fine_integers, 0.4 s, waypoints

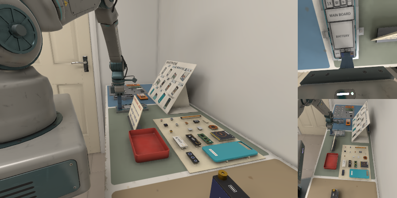R 419 455 31, 1 1 -100, -26 -97 -1, 0. Base. Camera 148 -350 323, 48 83 -29, 87 -49 1
41936,45495,3137,-31057,4043,-109,0,0,0,0

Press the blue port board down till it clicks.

41883,45291,3772,-31123,4048,-86,0,-22,0,3
